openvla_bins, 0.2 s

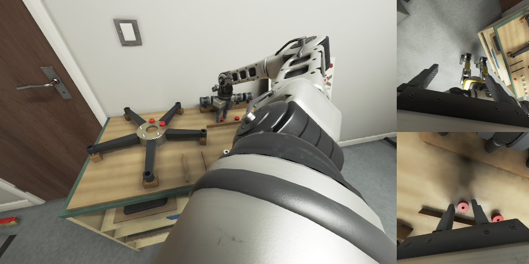R 124 -74 712, 0 75 66, 75 -44 50, 39. L -338 81 -142, 0 74 67, 50 -58 64, 110. Base. Head -60 42. Camera 451, 0 -74 -67

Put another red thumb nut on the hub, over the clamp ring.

128 129 129 128 128 128 91 128 128 128 128 128 128 255 128 128 128 128 128
